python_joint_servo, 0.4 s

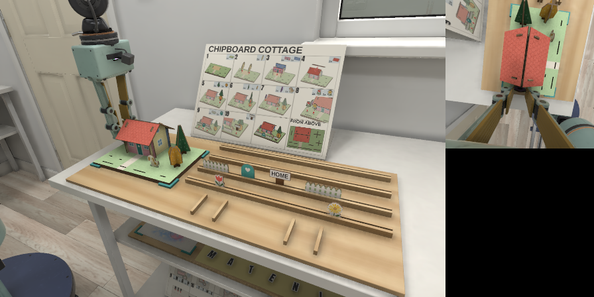R joints 42 31 137 2 12 46, 414 -345 71, 0 1 -100, -100 0 0, 33. Torso joints 18. Base. Camera -94 -961 382, 77 43 -47, 46 -89 -6
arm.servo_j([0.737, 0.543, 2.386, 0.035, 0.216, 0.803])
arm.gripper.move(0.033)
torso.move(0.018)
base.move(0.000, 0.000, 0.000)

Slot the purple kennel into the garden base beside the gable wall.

arm.servo_j([0.729, 0.555, 2.395, -0.027, 0.186, 0.873])
arm.gripper.move(0.000)
